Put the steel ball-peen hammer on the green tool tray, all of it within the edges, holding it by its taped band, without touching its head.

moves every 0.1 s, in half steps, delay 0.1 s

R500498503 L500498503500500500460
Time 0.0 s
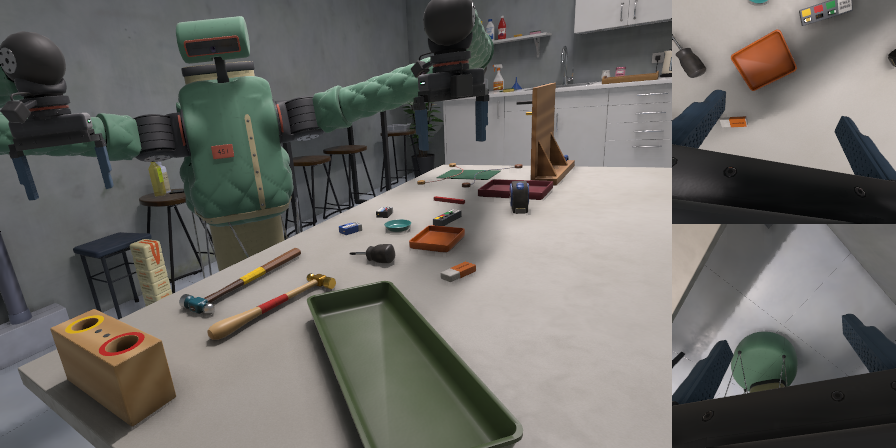C517 R381531434500600500405500470110e268495489 L553532457500600500595500530110e590493577

L489498500500502500460
L476502495500506500460
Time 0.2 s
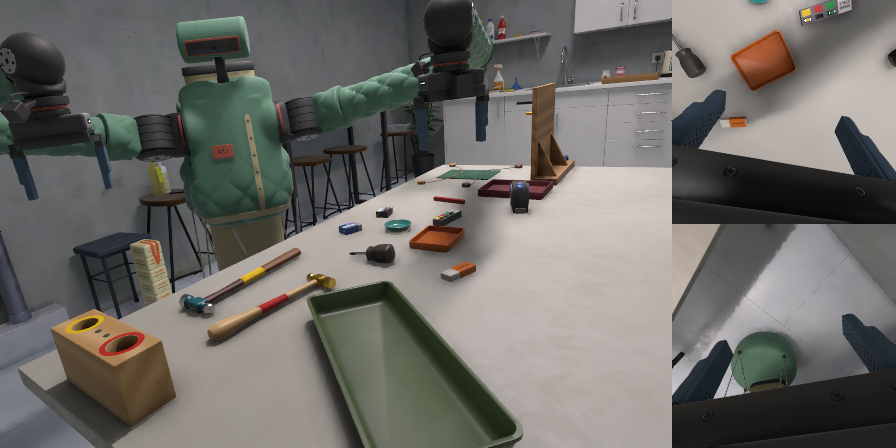C517 R381531435500600500405500470110e268495489 L552532457500600500595500530102e590493577

L452506487500512500460
R499496501 L428510482500518500480
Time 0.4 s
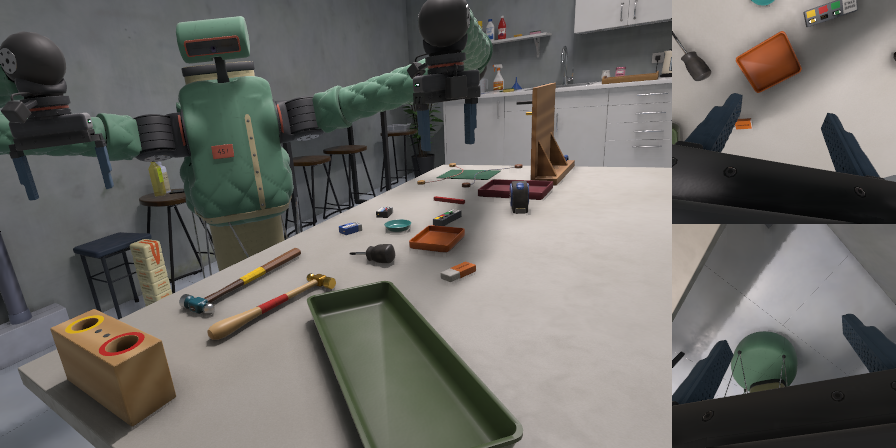C517 R381531435500600500405500470110e268495489 L550532456500600500596500527070e590493576

L410514477500522500500e471500442
L403516475500524500500e467498438
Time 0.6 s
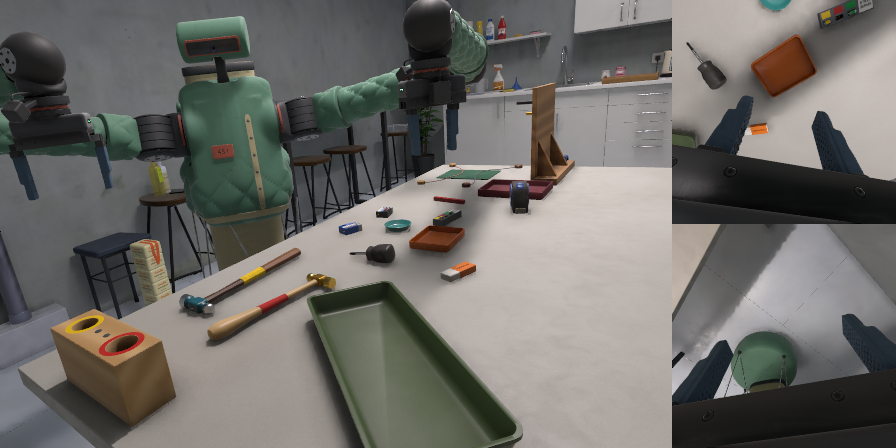C517 R381531434500600500405500470110e268495489 L539534453500600500598500518060e587493569

L402516474500526500500e461502429
L402516474499526501500e461506432
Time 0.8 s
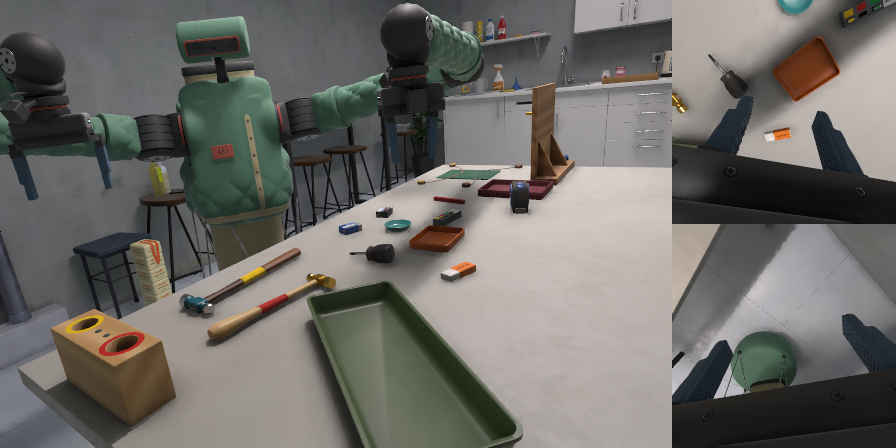C517 R381531434500600500405500470110e268495489 L528536449500600501600500509060e583492563

L403516475499526501500e459506432
L403516475500526500500e453510426
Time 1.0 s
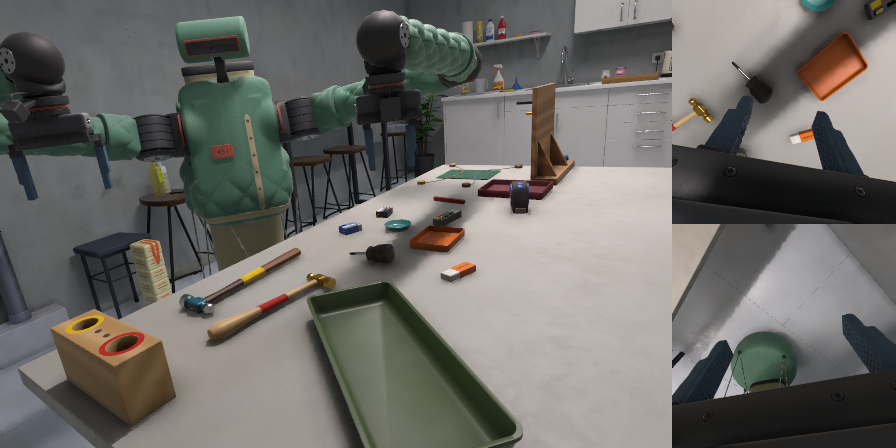C517 R381531434500600500405500470110e268495489 L520538447500600500600500502060e582492560

L399516474500524500500e450510426
R501498501 L402518474499524501500e449508430
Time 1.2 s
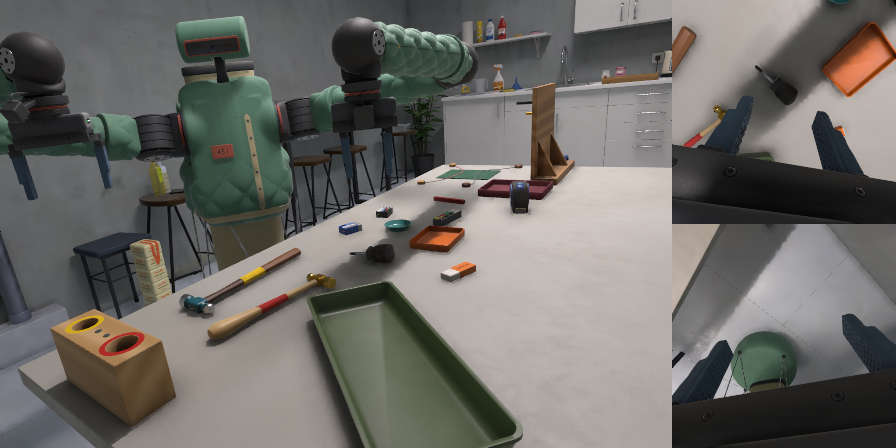C517 R381531434500600500405500470110e268495489 L507541443500600501599500490060e575493550

L402520474499526501500
L406522475500526500500
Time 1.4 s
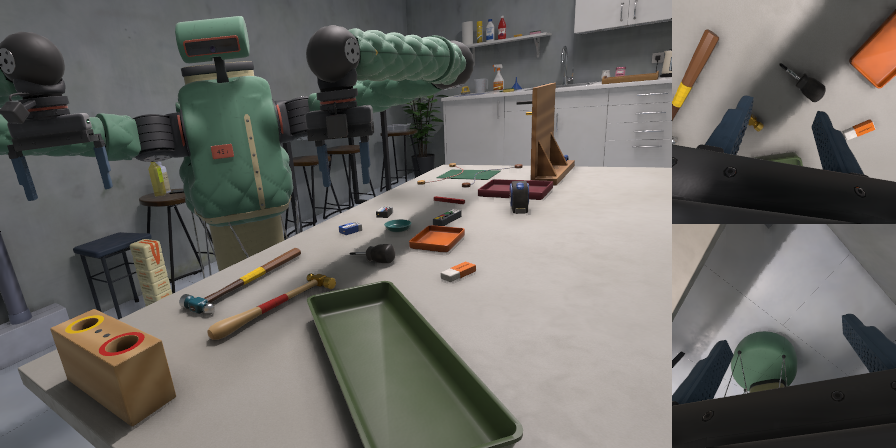C517 R381532434500600500405500470110e268495489 L496543440500600500598500480060e570493543

L403524475500526500500
L403526475499526501500e437514433
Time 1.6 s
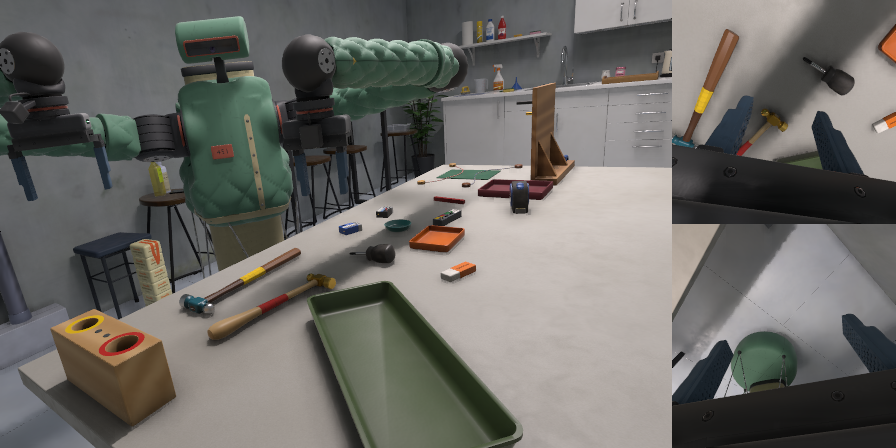C517 R381531434500600500405500470110e268495489 L486546437501600501596500471060e564495537

L405528474499524501500
R501496504 L406528475499524501500
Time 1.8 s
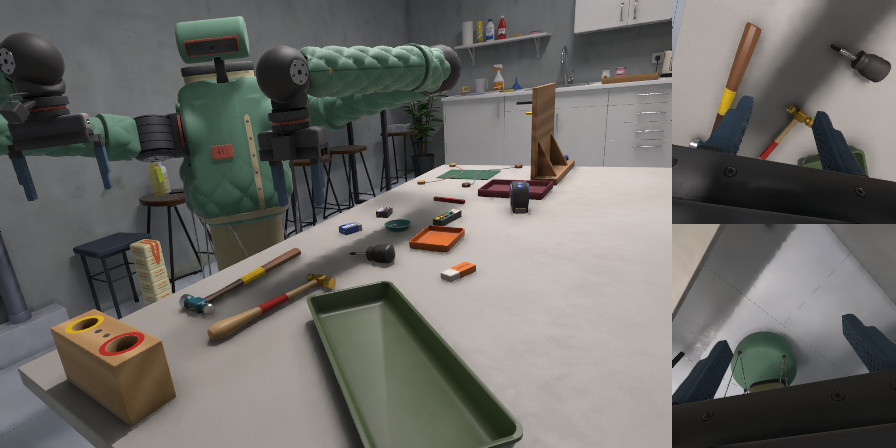C517 R381532434500600500405500470110e268495489 L478548435500600500593500464060e561495534

L407532477499524501500
L416530477499524501500e434522444
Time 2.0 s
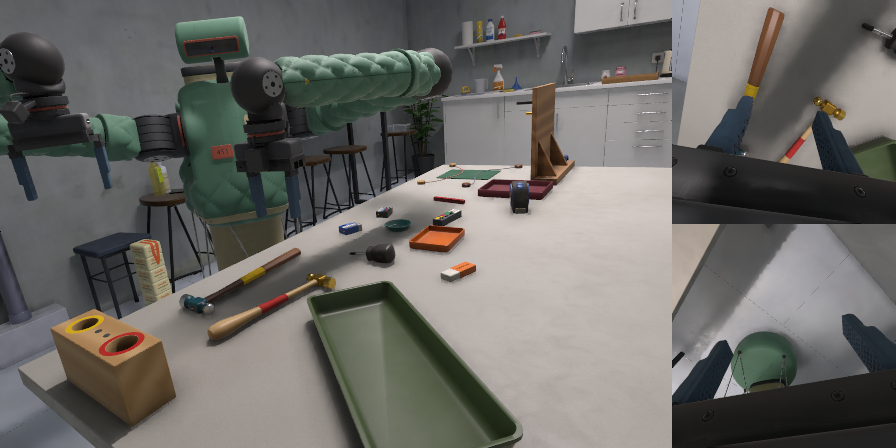C517 R381531434500600500405500470110e268495489 L466553431500600500589500454060e552498525

L431528482500520500500
L454518488499514499500
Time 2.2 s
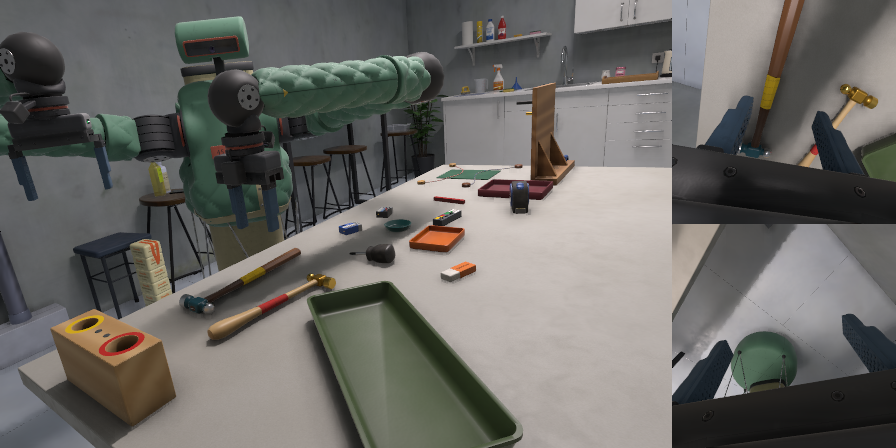C517 R381531434500600500405500470110e268495489 L458556429500600500585500447060e546498520

L475508496
L490500501499502501500
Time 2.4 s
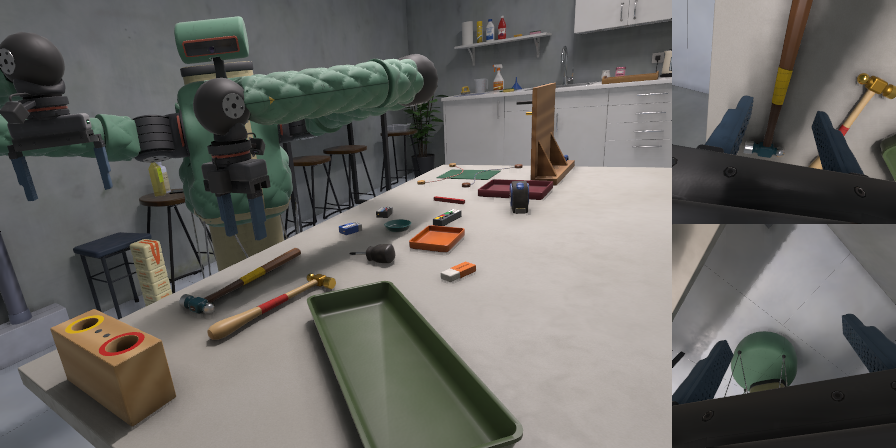C517 R381532434500600500405500470110e268495489 L455557428501600500583500445060e544499519

R503496503
hold
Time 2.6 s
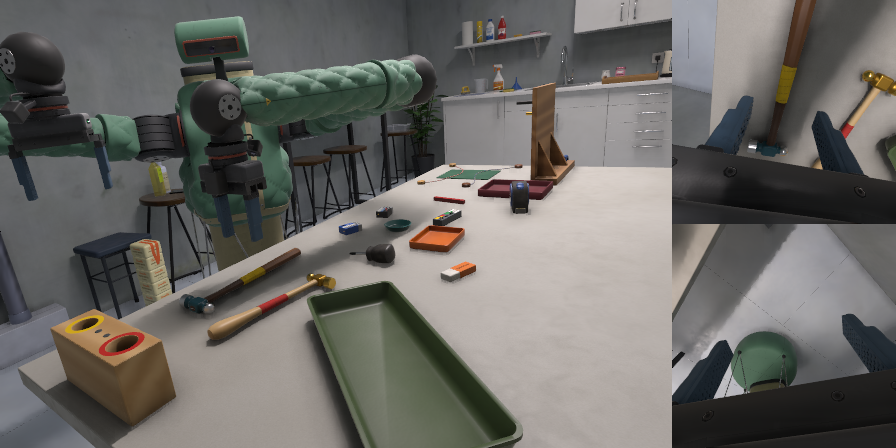C517 R381531434500600500405500470110e268495489 L454558428500600500583500445060e544499518

hold
hold
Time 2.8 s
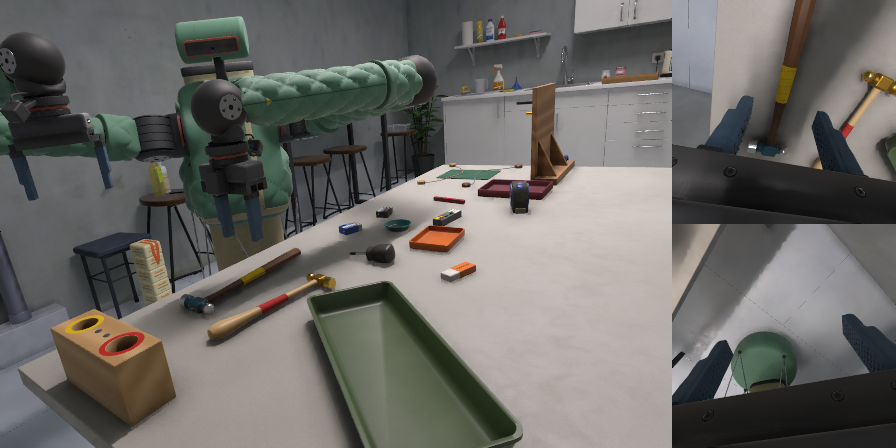C517 R381531434500600500405500470110e268495489 L454558428500600500583500445060e544500518

hold
L501494504
L503494506
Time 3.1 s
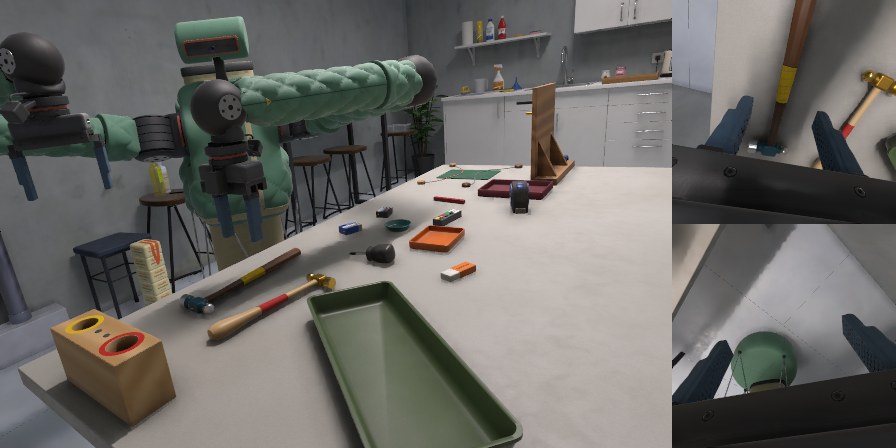C517 R381531434500600500405500470110e268495489 L454558428500600500583500445060e544500518

hold
R500496503
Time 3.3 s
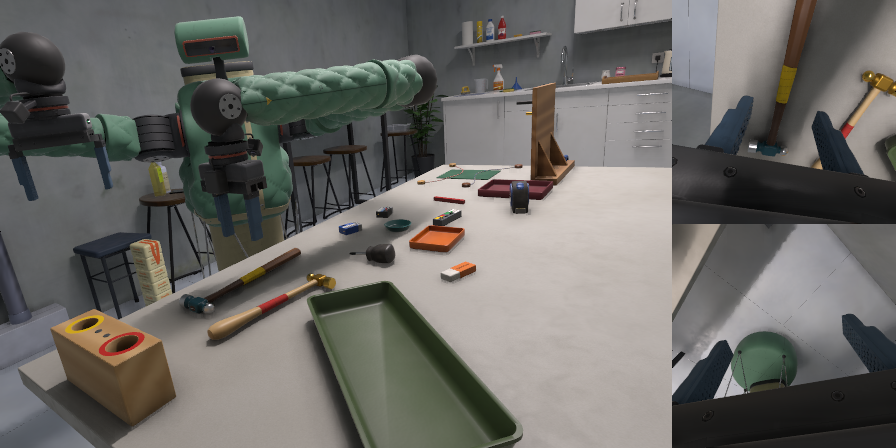C517 R381531434500600500405500470110e269495489 L454557428500600500583500445060e544499518

hold
L501500501
L501510501500502500500
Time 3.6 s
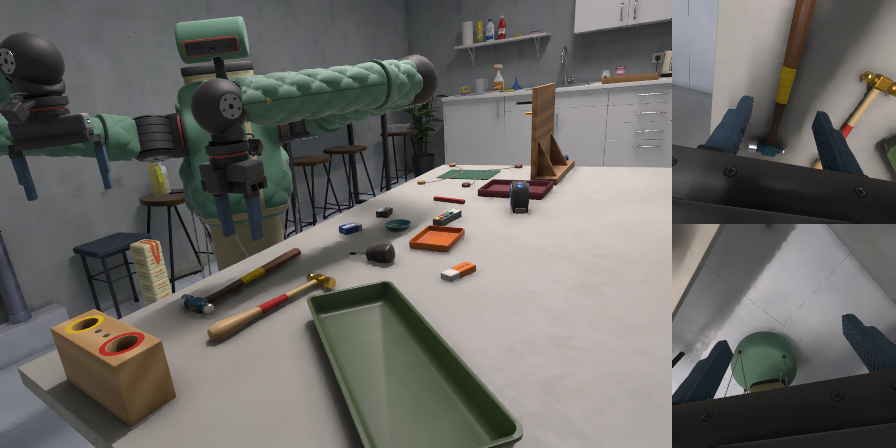C517 R381531434500600500405500470110e268495489 L454557428500600500583500445060e544500518

L501526501
L501550499
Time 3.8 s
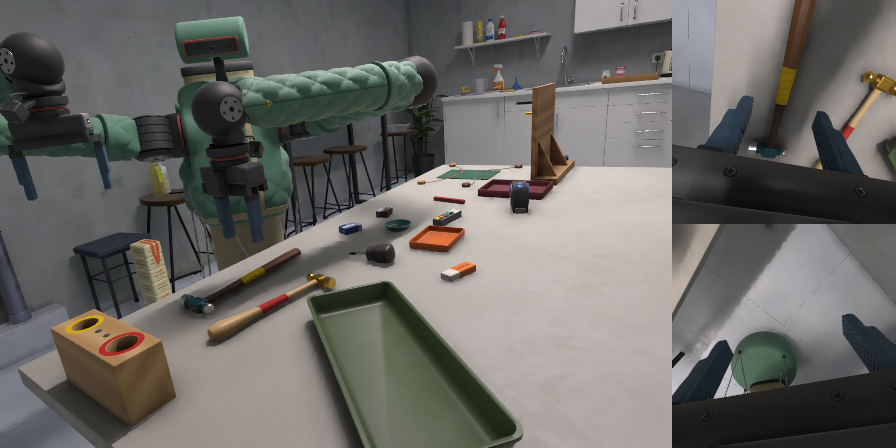C517 R381531434500600500405500470110e268495489 L454560428500600500583500444060e544501518

L501564499e491542487
L500564500e488534487
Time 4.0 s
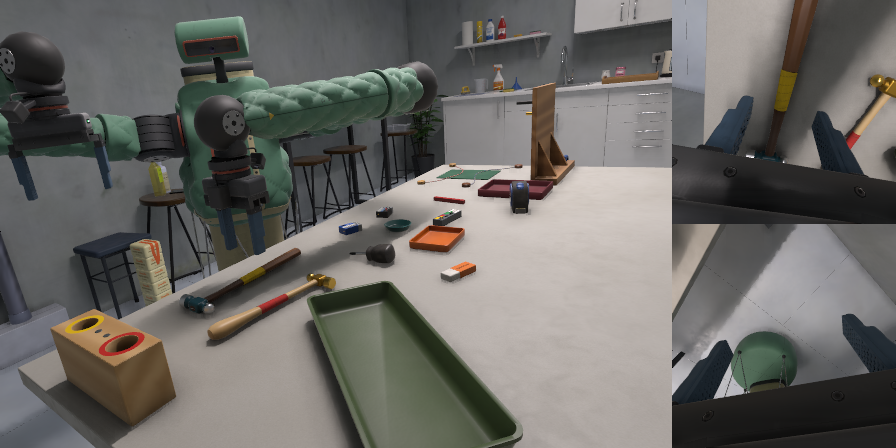C517 R381531434500600500405500470110e268495489 L454566428500600500583500444060e544503518

L500554503
L500538503
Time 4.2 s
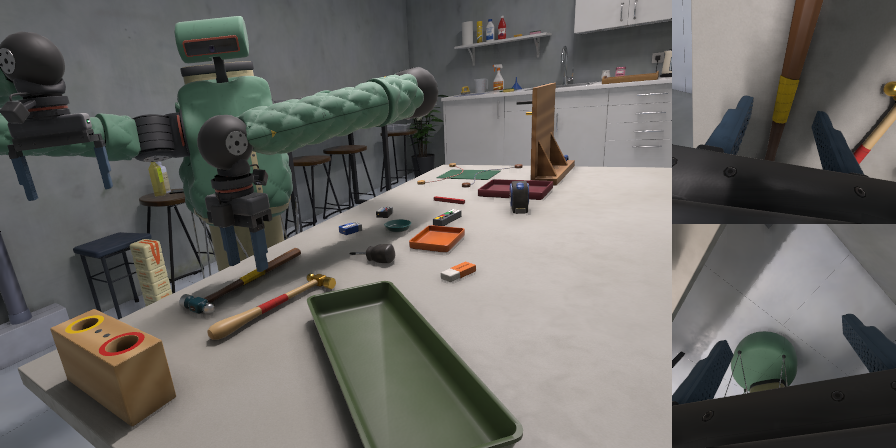C517 R381532434500600500405500470110e268495489 L454574427500600500583500444060e544507517

L501526501
L501514501
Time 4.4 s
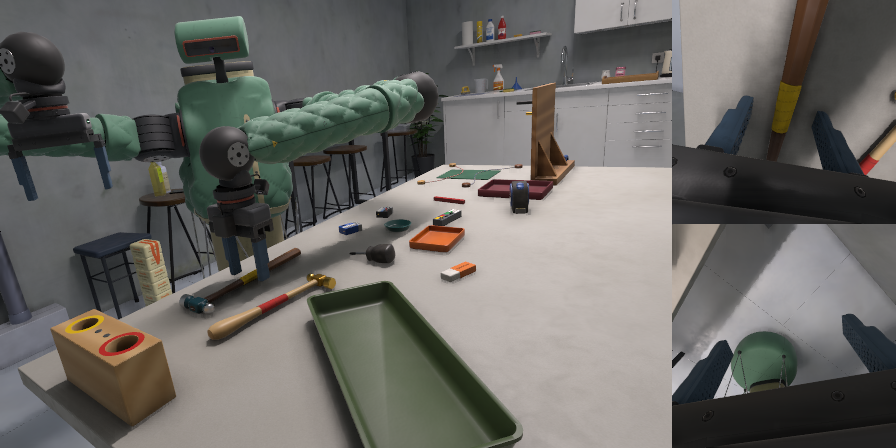C517 R381531434500600500405500470110e268495489 L454576427500600500583500444060e544508517

hold
hold
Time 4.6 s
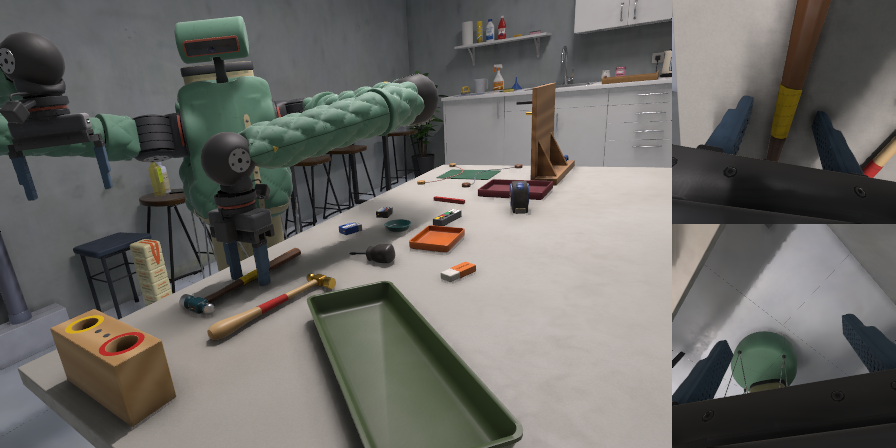C517 R381531434500600500405500470110e268495489 L454578427500600500583500444060e544510517

L501496504500500500460
L501498504500500500460
L501498501500500500460
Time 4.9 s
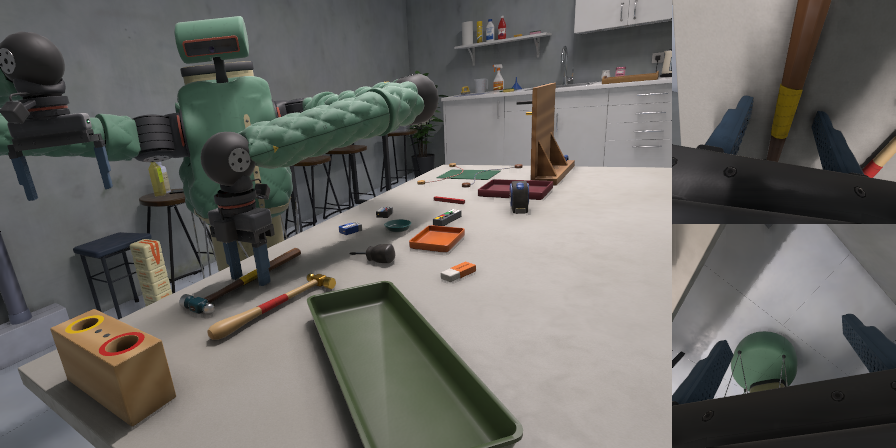C517 R381531434500600500405500470110e268495489 L454578428500600500583500444046e544510517

L501498501500500500460
L501496501500500500476
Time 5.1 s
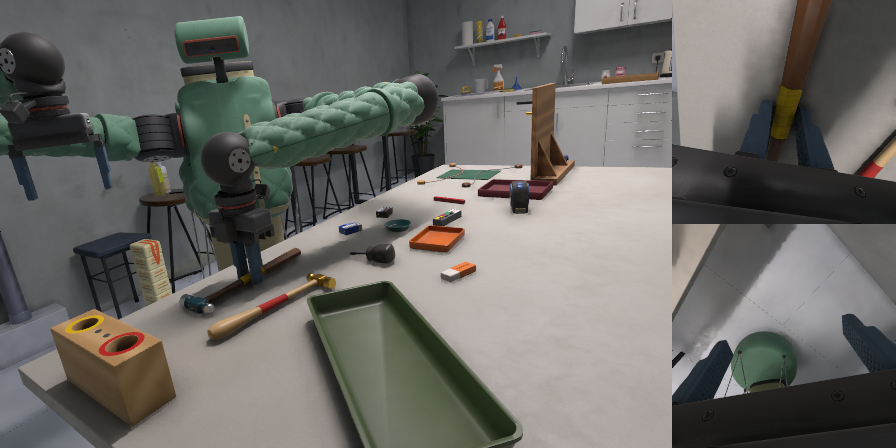C517 R381531434500600500405500470110e268495489 L454578427500600500583500444020e544510517

hold
hold
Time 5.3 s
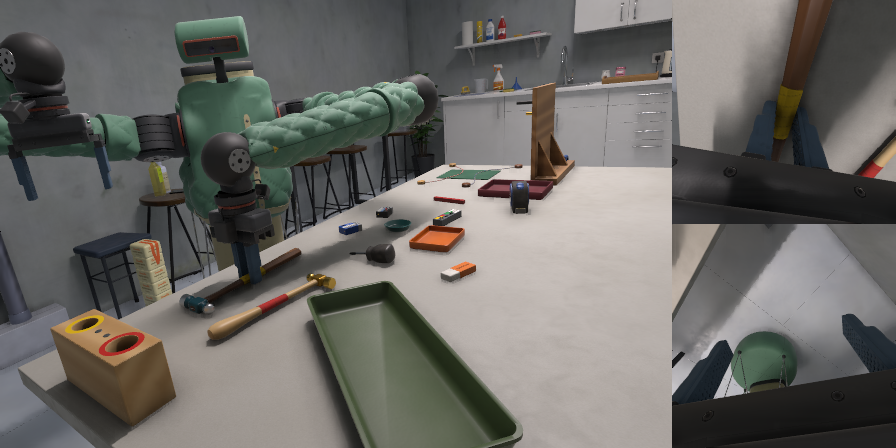C517 R381531434500600500405500470110e268495489 L454578427500600500583500444018e544510517

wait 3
L500480503506500497500
L500460503510500493500
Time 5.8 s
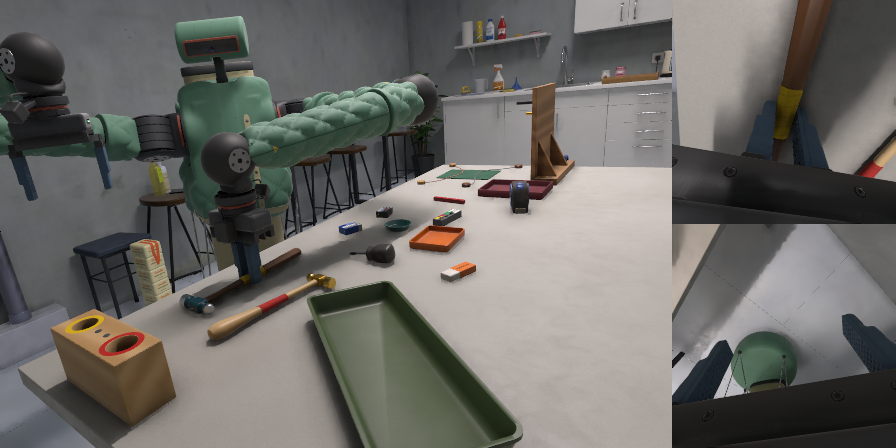C517 R381531434500600500405500470110e268495489 L454578427500600500583500444018e544510517

L496436496520500487500
L493422490526500481500e415456456
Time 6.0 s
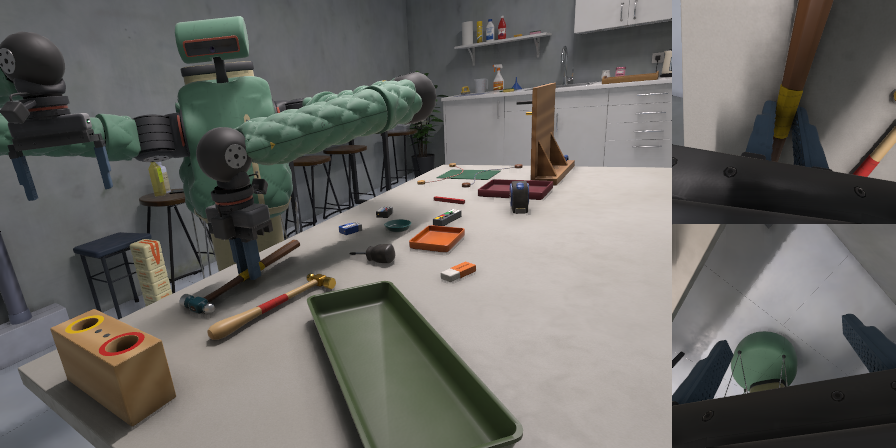C517 R381531434500600500405500470110e268495489 L454574427503600504583500444018e542508515

L482416478529500478500
L476424468531500477500
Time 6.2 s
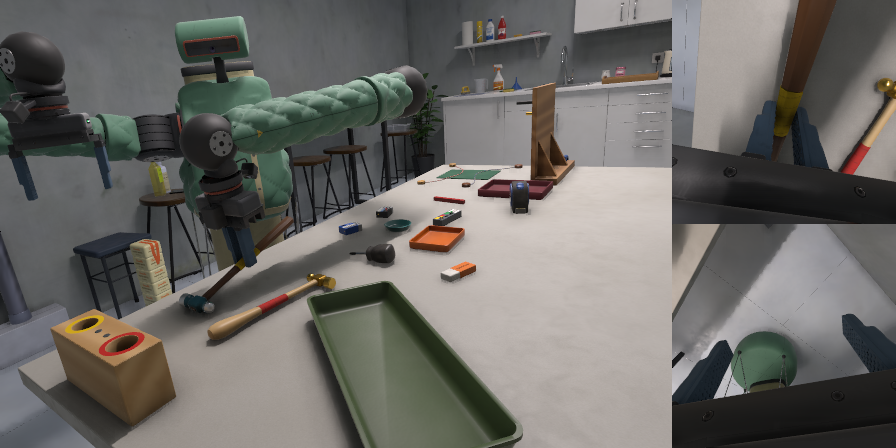C517 R381531434500600500405500470110e268495489 L453565425511598517583500444018e529500509

L474440464530502480500e358462447
L477448464529504481500e350448456
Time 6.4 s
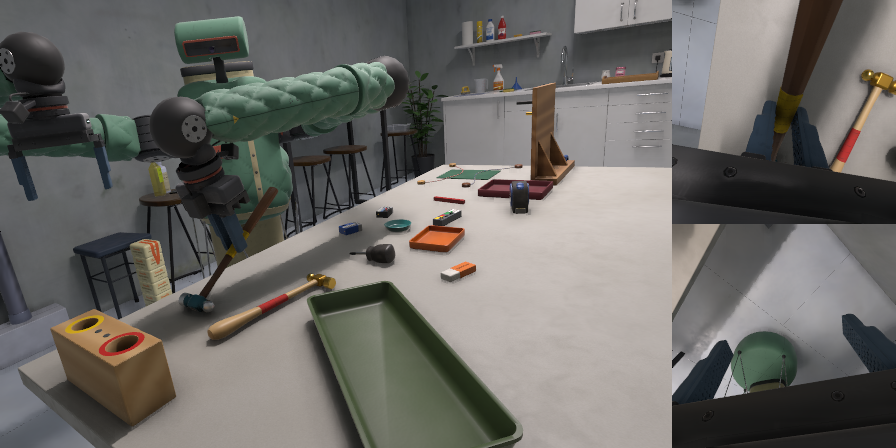C517 R381531434500600500405500470110e269495489 L450558422519594528583500444018e516495504

L484450471522514482500e367454471
L489450480515526486500e389462480
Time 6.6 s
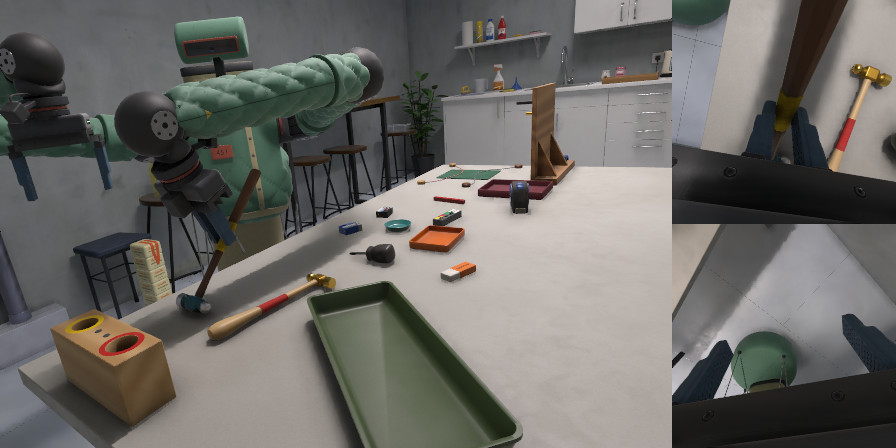C517 R381532434500600500405500470110e269494489 L448553418525589538582501443018e503489502

L499440484506544492500e412440497
L511432482500560497500e437428509
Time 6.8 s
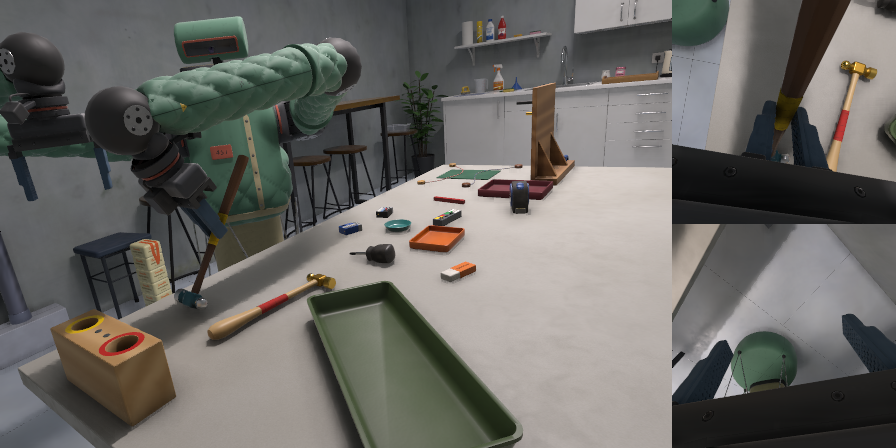C517 R381531434500600500405500470110e269494489 L447548415534586539575501433018e496481502

R504496504 L532434473497568500500e471446513
L551450461497570500500e500476508
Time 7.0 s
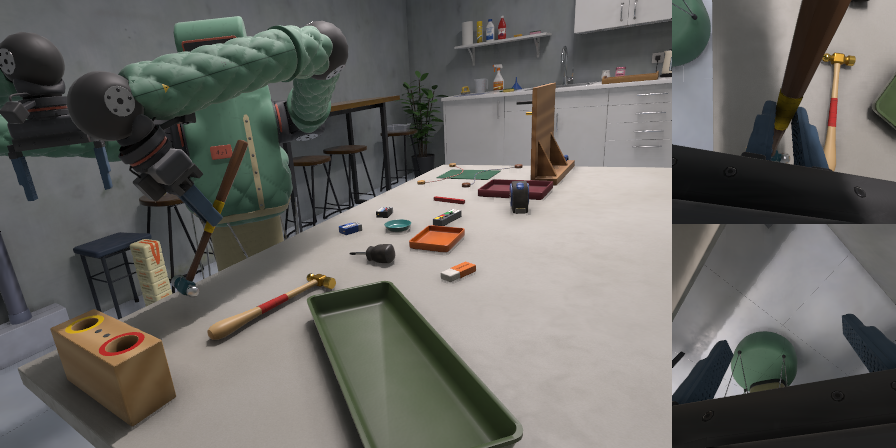C517 R381531434500600500405500470110e269494489 L449541413542586529557500418018e494473505

L570470452497572500500e520492506
L573484446497572500500e531498507
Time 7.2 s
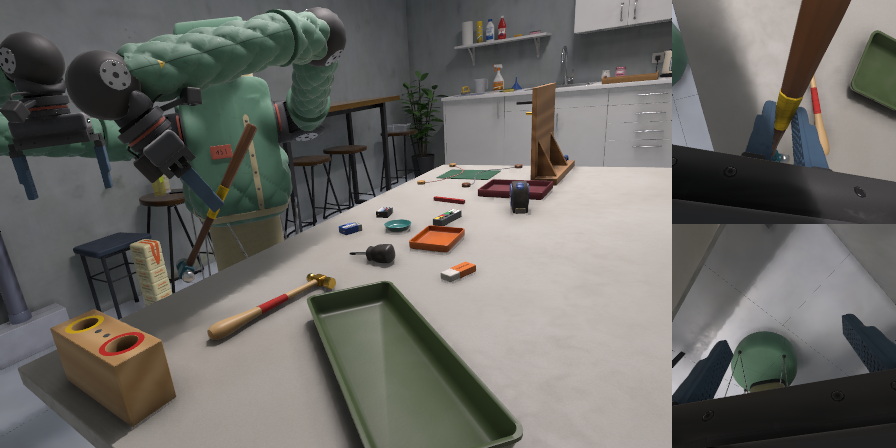C517 R381531435500600500405500470110e269494489 L455536408548586517533500406018e497470507

L576494446497570500500
R500496503 L573498449497570500500
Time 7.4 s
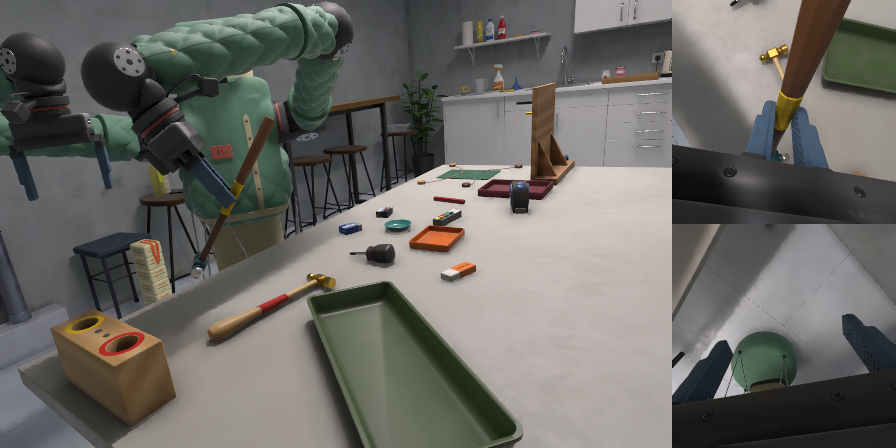C517 R381531434500600500405500470110e269494489 L463536402551586503508499400018e503468509

L575500449499572501500
R500496503 L577498448499572501500
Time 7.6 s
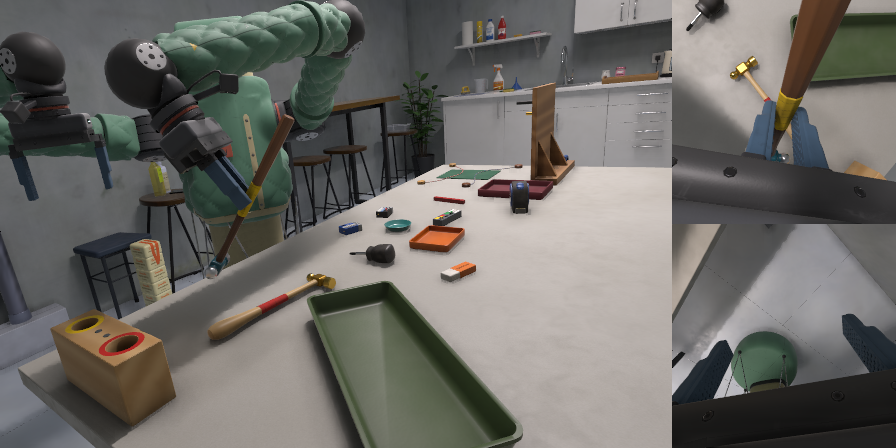C517 R381532434500600500405500470110e269494489 L470536396551586490482499402018e511469511

L575500449497570503500
L577502448497570503500
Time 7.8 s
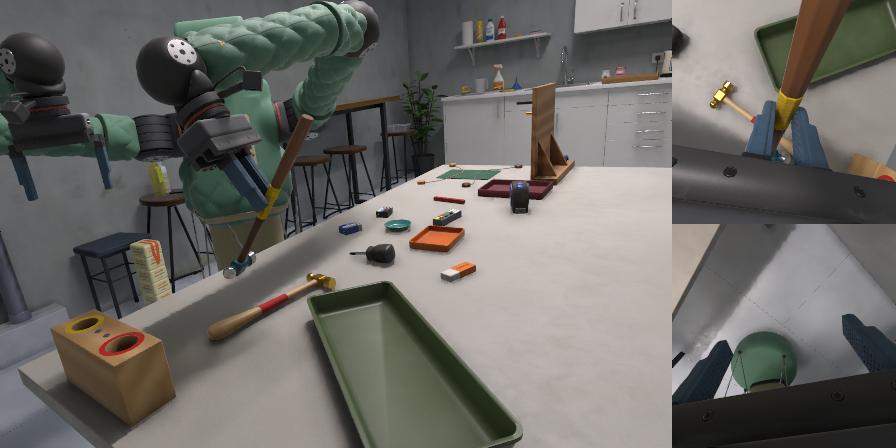C517 R381531434500600500405500470110e269494489 L478536391546586477457499410018e519470514

L577502448497570503500e565544514
L578500446497572503500e563548515
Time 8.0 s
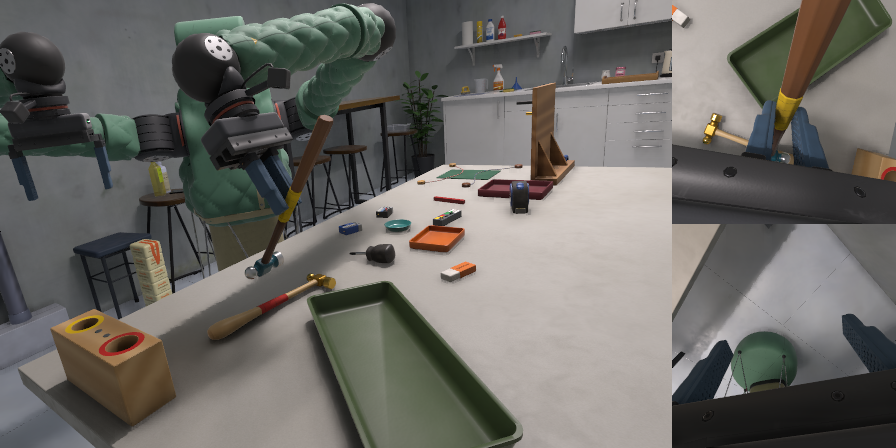C517 R381531434500600500405500470110e269494489 L484536386540586468441498419018e524472515

L575500449497570503500e556560508
L572500452499566501500e545566502
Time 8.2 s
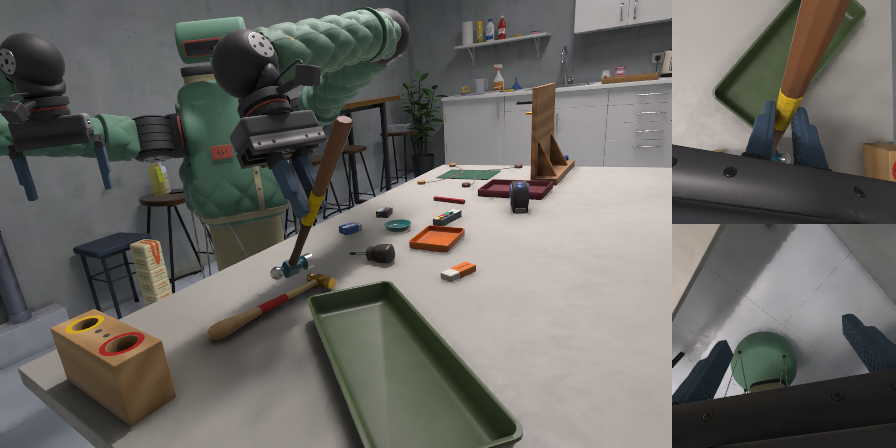C517 R381532434500600500405500470110e268495489 L493537380530586459422498438018e531475518

L558498462499552501500e527562494
L538498476498534504500e512548492
